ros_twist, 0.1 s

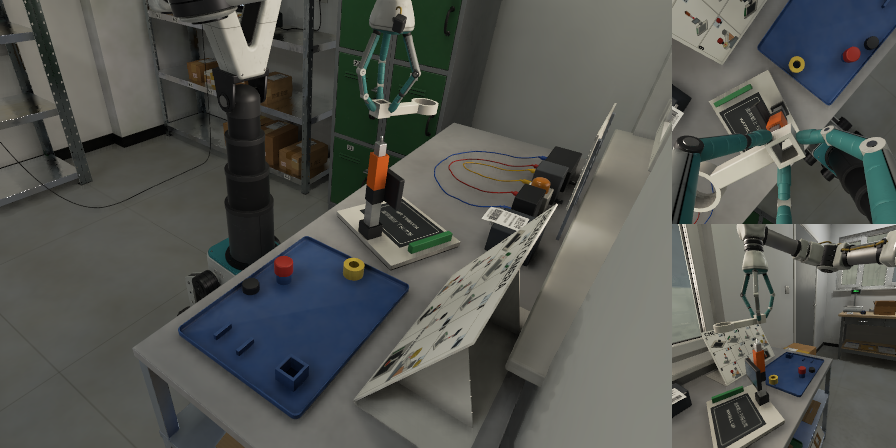R 513 -49 1105, 0 -1 -100, -98 -21 0, 32, tips 0 -22 199, 18 11 198, -20 12 199. Base. Camera 995 -804 1407, -50 65 -56, 77 64 6

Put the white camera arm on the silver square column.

twist: {linear: {x: -0.013, y: 0.023, z: -0.107}, angular: {x: -0.03, y: 0.01, z: -0.20}}
gripper: {position: 0.017}
thumb: {thumb_x: -0.010, thumb_y: 0.000, thumb_z: -0.001}
index: {index_x: 0.000, index_y: 0.000, index_z: 0.000}
middle: {middle_x: 0.008, middle_y: -0.003, middle_z: -0.011}
cmd_vel: {linear: {x: 0.000, y: 0.000}, angular: {z: 0.00}}
